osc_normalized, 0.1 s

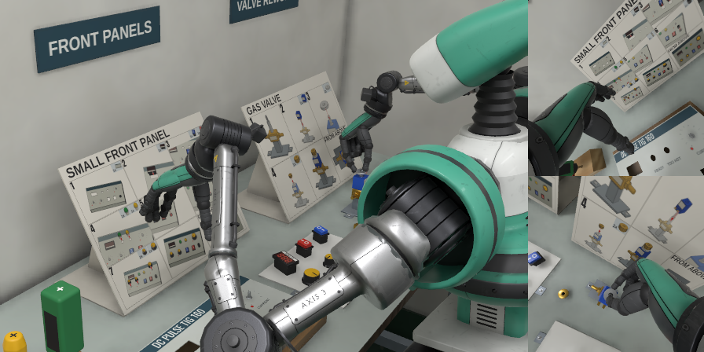R 490 -383 116, -36 17 -92, 93 13 -34, 8, tips 15 29 125, 16 60 126, 7 44 71, -10 41 63, -22 40 57. L 469 249 210, 0 0 -100, -100 0 0, 96, tips 15 12 123, 21 -106 124, 4 -106 125, -13 -107 122, -28 -104 102. Base. Camera -283 1006 779, 56 -72 -41, -78 -62 4

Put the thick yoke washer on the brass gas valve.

[0.000, 0.000, 0.000, 0.000, 0.000, 0.000, 0.81, 0.000, -0.010, 0.000, 0.000, 0.000, 0.000, 0.000, 0.000, 0.000, 0.000, 0.000, 0.000, 0.000, 0.000, 0.000, 0.000, 0.000, 0.000, 0.000, 0.000, 0.000, -1.00, 0.000, 0.000, 0.000, 0.000, 0.000, 0.000, 0.000, 0.000, 0.000, 0.000, 0.000, 0.000, 0.000, 0.000, 0.000, 0.000, 0.000, 0.000]
